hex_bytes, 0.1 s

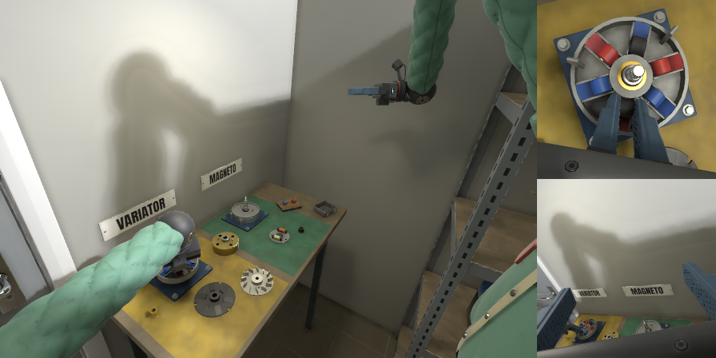R 293 106 902, -99 7 15, 16 14 98, 110. L -238 562 545, -19 91 36, 89 0 45, 14. Base. Camera 624, 2 44 90, 100 -4 0

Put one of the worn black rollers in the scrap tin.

80080080080080080000084882076A800800800FF2800800800
